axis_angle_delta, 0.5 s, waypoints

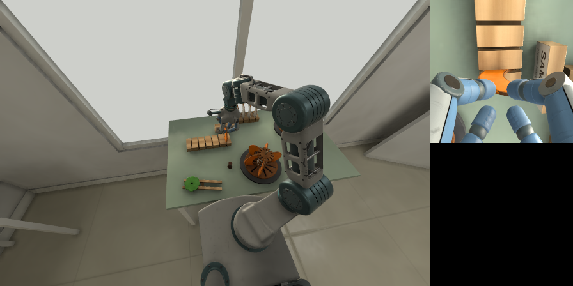R 538 -16 139, 11 0 -99, 69 -72 8, 26, tips 0 -22 157, 22 0 157, 0 22 157, -22 0 157. Base. Camera 13 150 725, 59 -11 -80, -18 -98 0

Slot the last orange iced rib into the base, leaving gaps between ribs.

position: -0.2 0.1 -3.4; gripper: 1.3; thumb: 0.0 0.8 0.0; index: -0.6 0.0 0.0; middle: 0.0 -0.6 0.0; ring: 0.8 0.0 0.0
